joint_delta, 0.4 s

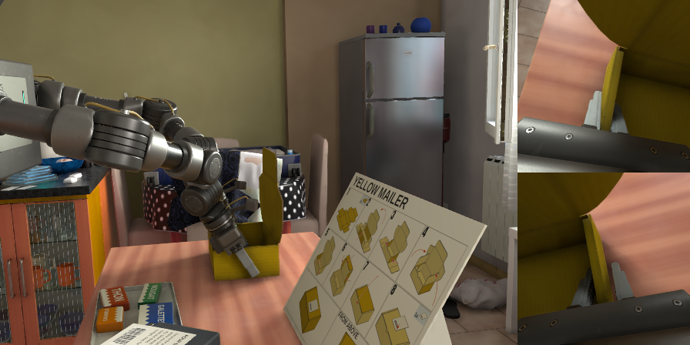R joints 77 16 -101 75 -53 -32 138, 670 -123 22, 51 3 -86, 6 -100 0, 26. L joints 80 10 -107 74 -56 -32 153, 662 102 21, 51 3 -86, 6 -100 0, 9. Torso joints 789. Base. Camera 599 -1280 420, 8 99 -15, 100 -9 -4

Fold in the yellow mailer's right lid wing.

R544581494682515455478500 L485498486482537480480497 T499 B500500500
